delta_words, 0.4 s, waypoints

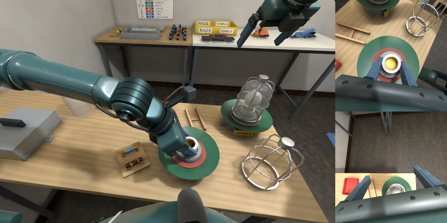R 279 132 464, -3 85 52, 100 -2 9, 110. L 55 324 228, 56 82 13, 22 0 -98, 44. Base. Head 7 42. Camera 406, 0 67 74, 100 0 0

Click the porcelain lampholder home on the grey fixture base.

R down 1 L up 1 away 1 tipaway 0 open 24
